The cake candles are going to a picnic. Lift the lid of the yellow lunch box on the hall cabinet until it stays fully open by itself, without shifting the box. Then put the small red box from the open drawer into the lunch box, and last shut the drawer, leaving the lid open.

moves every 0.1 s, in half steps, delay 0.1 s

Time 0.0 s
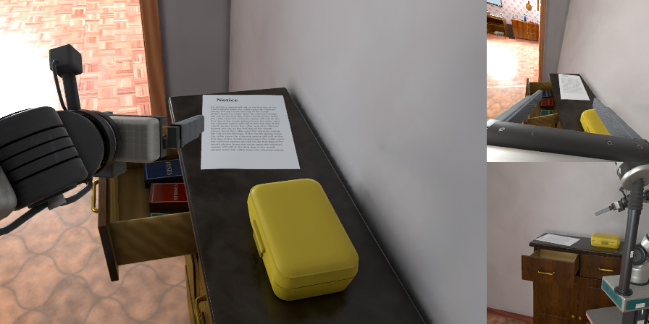C539 R472595388519546587598490484128e404557257

hold
R501500503
R503498509502504501500
R510494524505508503500e499488519
R519492540508516506500e498480535
R530494552512522508500e499472550
R541498560515530510500e500466563
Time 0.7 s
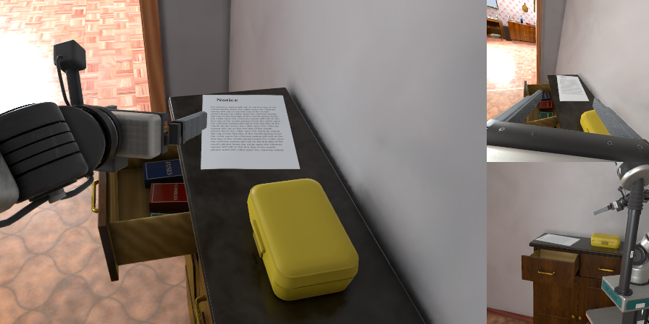C539 R474594391522544587598492480128e404555260

R555512562515540513500e504462576
R567530558511548515500e508462588
R576554545508556517500e511464597
R581578527502560518500e513468604
R580604504495566521500e518472607
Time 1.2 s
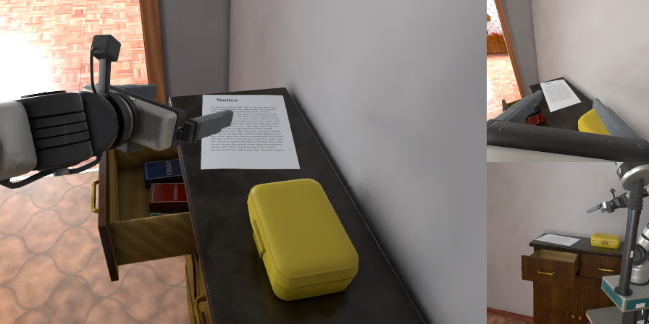C539 R488599404546540579585506448128e405545282

R572622479490568522500
R557638456484568523500
R539642437480564522500
R522636425475558522500
R506622424475550519500
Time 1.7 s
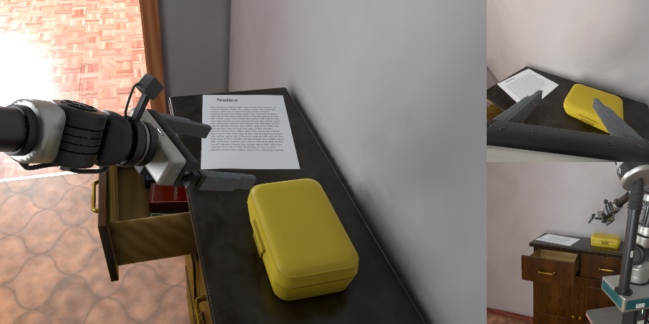C539 R501627398569556545549510413128e410542304

R497602430477542516500
R491576446481530514500
R493546464489520509500
R495522482494510505500
R497508493
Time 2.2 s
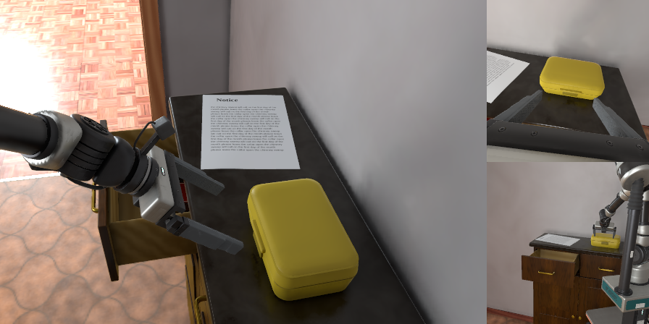C539 R501645385571568518524501403128e413542313

hold
hold
R509520501500500500460
R518542502500500500460
R528566505500500500460
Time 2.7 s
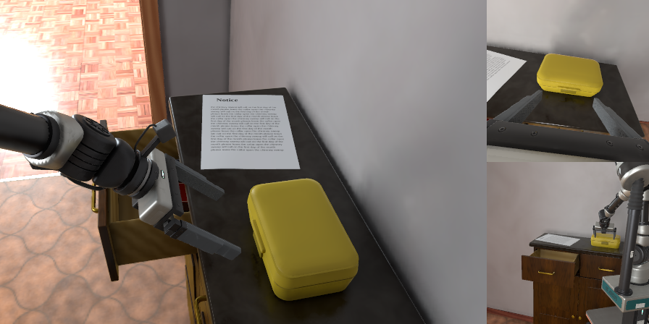C539 R501647385571568517523500403116e414543316

R534574507500500500460
R537570506500500500473
R537558506e538518561
R536542508
R534526507
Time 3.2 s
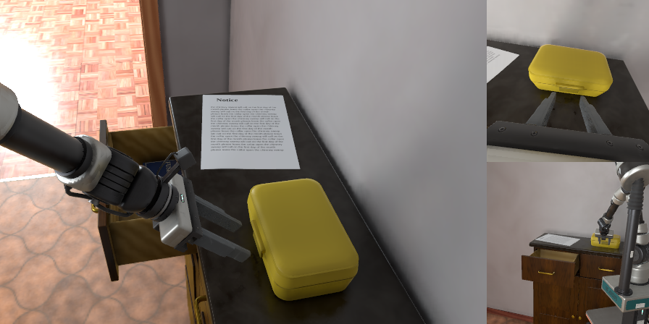C539 R508661386571568517523500403060e422546331

R527508507
R520492506
R511478502
R506468502
R504458501
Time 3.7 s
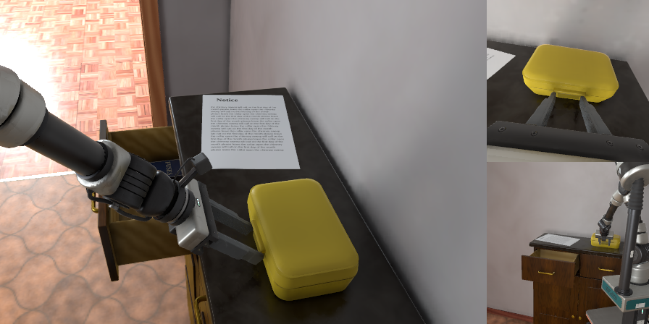C539 R513662388571568517523500403060e423547332

R506452502
R508448503
R512446504
R518442505
R525440505
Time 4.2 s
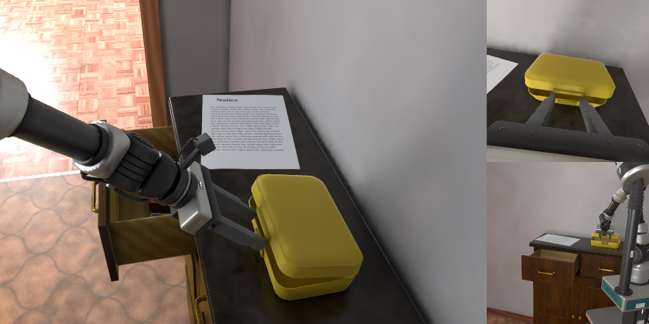C539 R515650388571568517523500403060e420545325

R538436509
R548436511
R563436514502500497500
R574438517502500494500
R582444518502500494500
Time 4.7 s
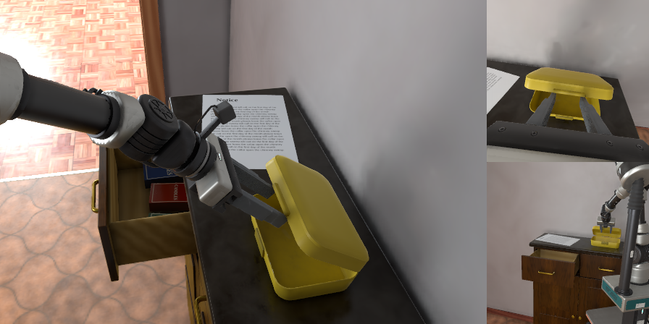C539 R523638390571568517523500403060e420544323

R584448519500500493500
R586456520500500493500
R586466520501500491500
R585476522503498492500
R581486520
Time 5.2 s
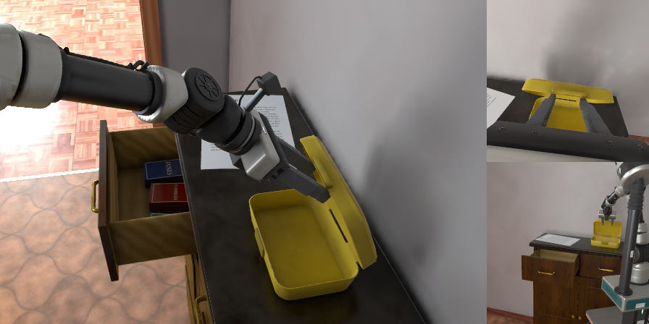C539 R541628394574565517523500403060e427547329

R567492515502500494500
R551498511
R529500508
hold
hold
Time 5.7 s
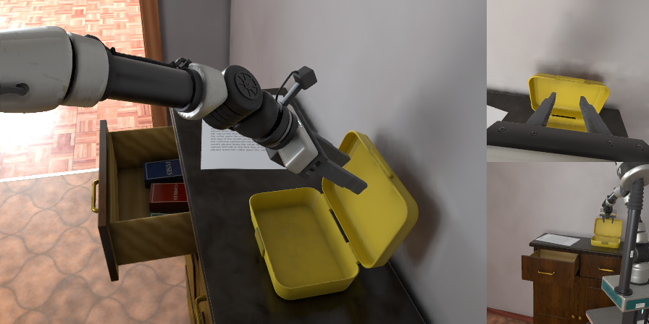C539 R555626398576562518523500403060e435551334

hold
hold
R476500496500500500540
R450500492500500500540
R415504497501500503534
R391508507499502504500
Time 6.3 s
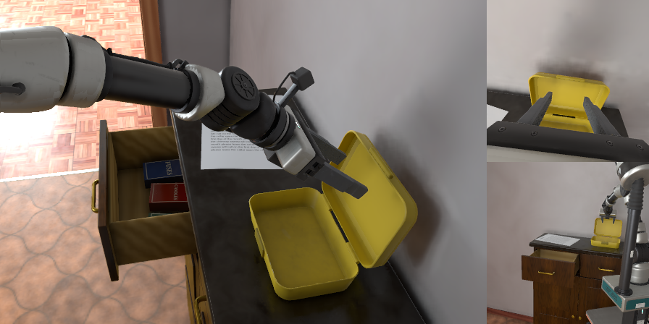C539 R552626397577562518523500403089e433549333

R379516528500502507500
R377522549498504511500
R383528568498504513500
R390530582497506515500
R395532588497506515500
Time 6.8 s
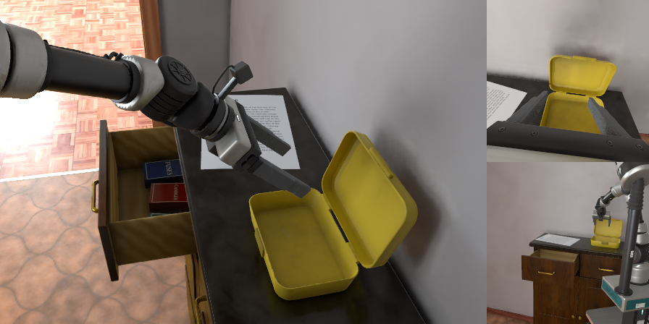C539 R525630405573566516521501402102e423547331

R396532591497506515500
R396532591497504515500
R396532591497504515500
R396530591499504516500e491526562
R398532592499504516500
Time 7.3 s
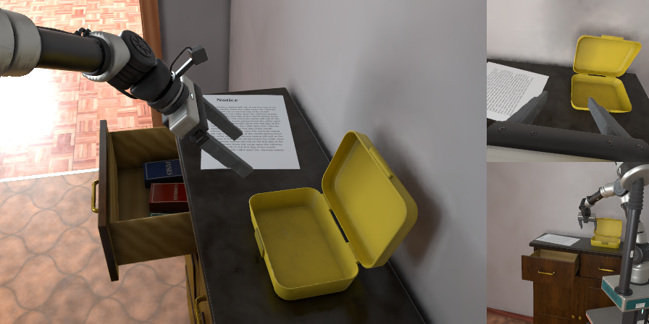C539 R502637425566574512517501401102e422551343

R396530591497504515500
R396530591497504515500
R396530591498506513500
R396532591500506514500
R396532591500504514500
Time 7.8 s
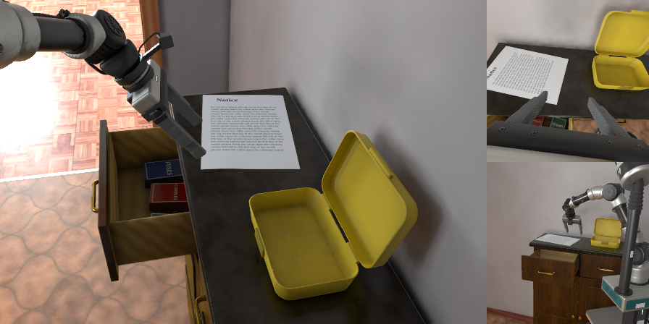C539 R479643445558581508513500401102e420560359

R396532591499504516500
R400536589497504515500
R404548587498504513500
R418572577499504512500
R435594562500502510500
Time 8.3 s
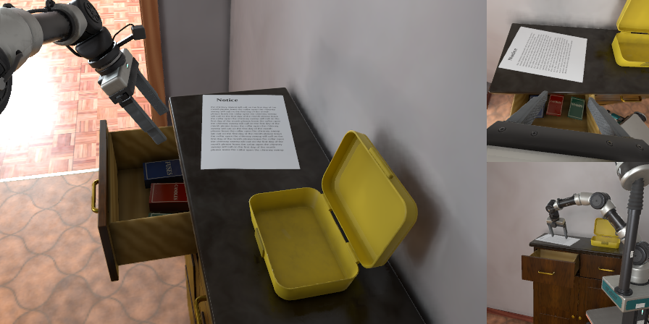C539 R459650462549587505510500400102e418571372

R462616542500502507500
R483630525
R499636512
R504638505
R508630503
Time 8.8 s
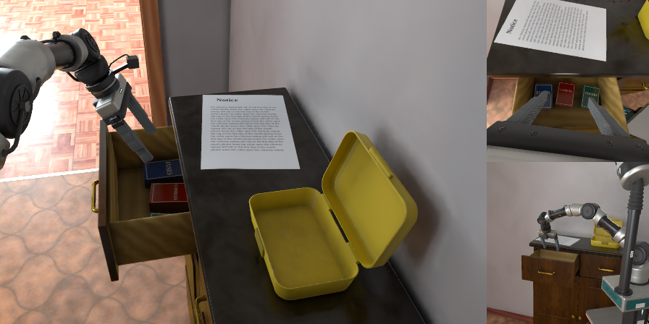C539 R451678471545589503508500400102e417589385

R508618503
R506592502
R503564499
R503534499
hold
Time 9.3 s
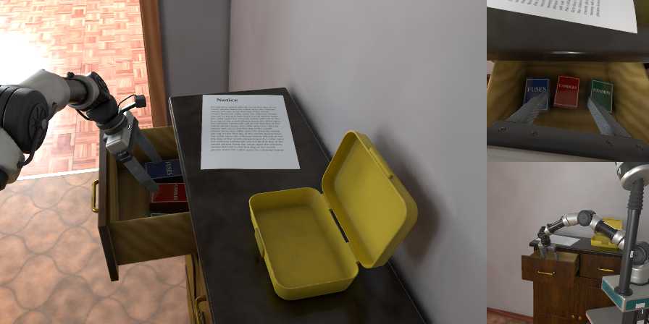C539 R452698471545589504508500400102e418597389

hold
hold
hold
R511512502500500500497
R522526503
R535542505500500500497
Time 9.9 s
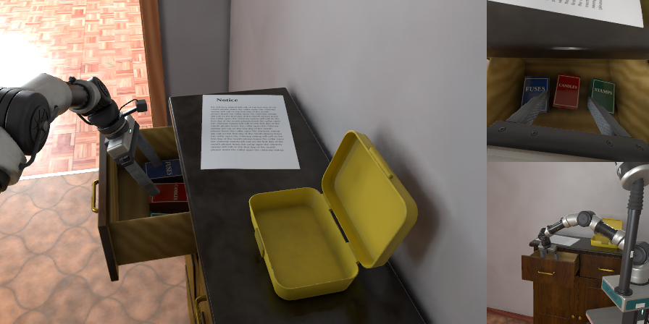C539 R453700471545589504508500400099e418598389

R539548507
R534548507500500500497
R528546505
R520544502500500500497
R515544503
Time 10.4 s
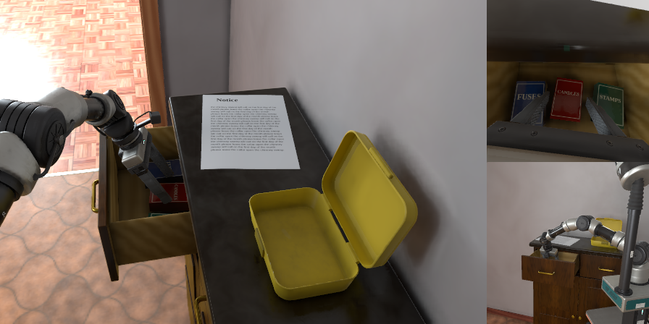C539 R460711473545589503508500400090e422608392

R512538501
R509532501
R504518501
hold
hold
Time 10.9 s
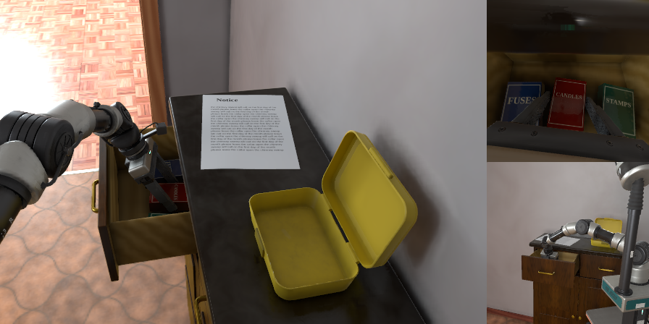C539 R462717473545589503508500400090e423612393

R500500500500500500497
R500500500500500500496
hold
R500500500500500500497
hold
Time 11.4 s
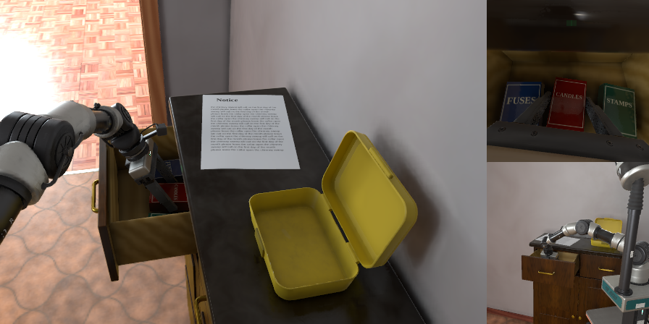C539 R462718473545589503508500400083e423612393

R500500500500500500497
hold
R500500500500500500497
hold
R500500500500500500497
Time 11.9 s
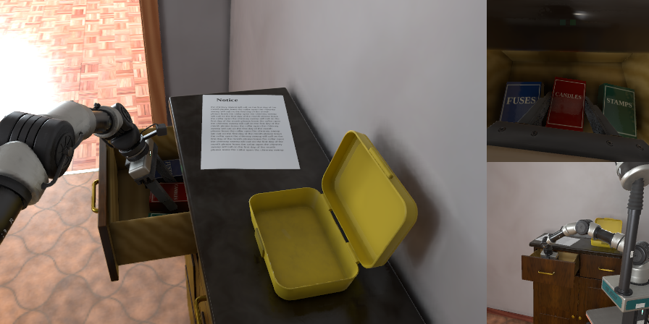C539 R462718473545589503508500400077e423612393

hold
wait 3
R498480499
R494458498
R481426496
R468408493
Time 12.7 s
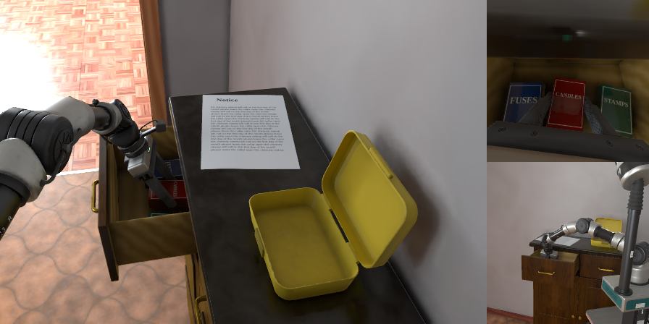C539 R461712473545589504508500400076e423608392

R458392490
R455386488
R453384487
R455384488e473430469
R461382490
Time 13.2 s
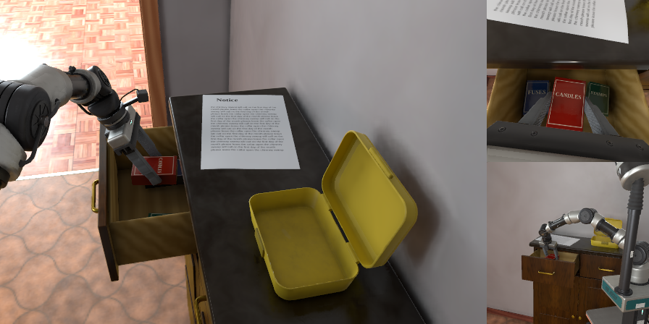C539 R453690471545589504508500400076e420594387

R467380492
R477388494
R488398496
R497424498
R500448500
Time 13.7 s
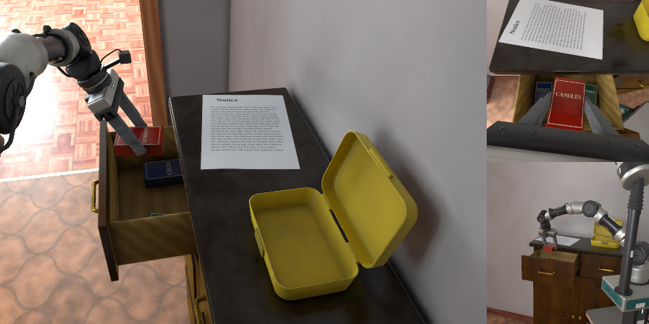C539 R447664469545589504508500400076e416581381

R500472500500500500500
hold
hold
hold
R511484491
R522464481
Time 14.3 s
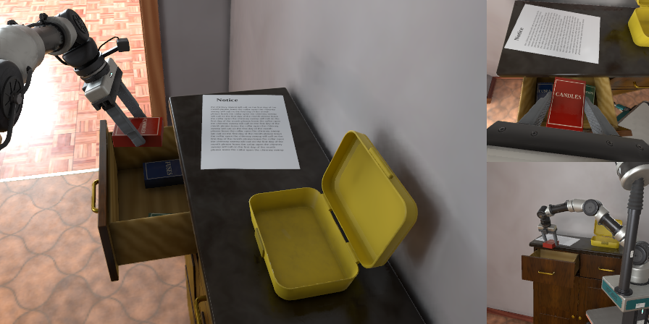C539 R447661469545589504508500400076e416580380

R541438465500498500500
R553424454
R569424438500496500500
R580432429500496500500
R592454420500496500500
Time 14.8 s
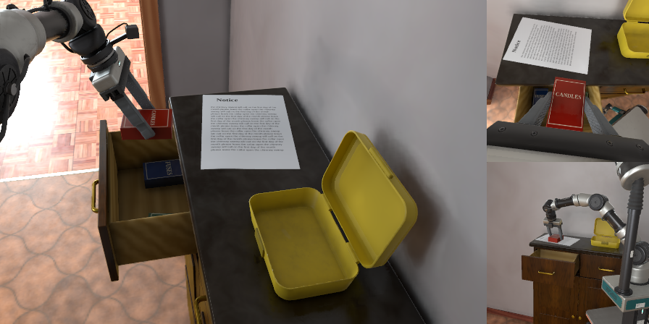C539 R458647460545589505510500400076e422568368

R597472416500496500500
R599490413500496500500e524452429
R599498413500496500500e521460434
R601502414497496501500e520466439
R602502412497494501500e524470441
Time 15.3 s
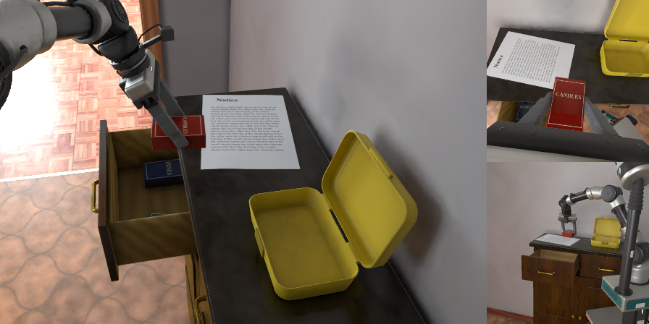C539 R479643442545589507513501401076e427557353

R602502412
R600502411500496500500
R599502413500496500500
R601502414500494500500
R601502414500494500500
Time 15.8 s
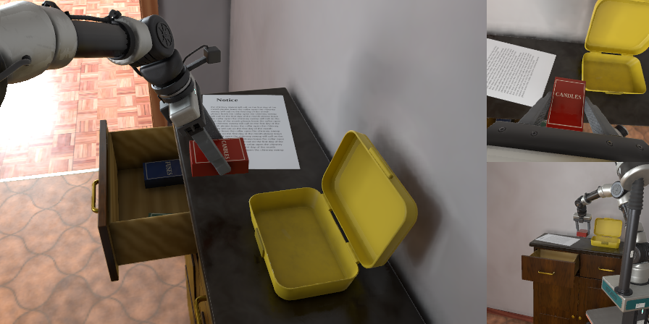C539 R499643425545589507517500401076e432553344

R601502414500494500500
R602502412
R601502414501496498500
R599506413501496498500e541502458
R594512417498494499500e548506455
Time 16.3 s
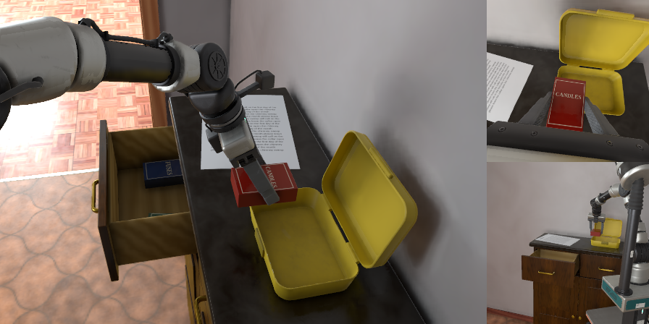C539 R521644406544589509521500402076e437551335

R578534432e553512461
R555556453e548516480
R529576476
R511582491
R502574497
